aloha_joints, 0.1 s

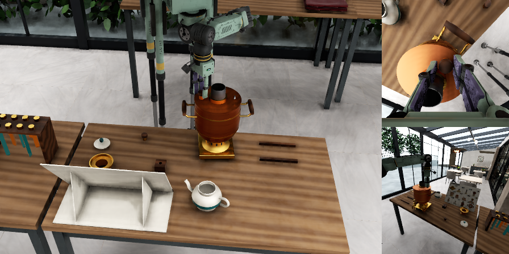R joints -27 118 84 76 -117 -102 -156, 758 -146 312, 0 0 -100, -97 -23 0, 33. Torso joints 617. Base. Camera 2011 -619 1243, -73 25 -64, 32 95 0
[-0.475, 2.065, 1.472, 1.324, -2.036, -1.774, -2.730, 0.27, 0.617, 0.000, 0.000, 0.000]

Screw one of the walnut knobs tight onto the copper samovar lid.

[-0.477, 2.064, 1.469, 1.326, -2.035, -1.774, -2.721, 0.15, 0.617, 0.000, 0.000, 0.000]
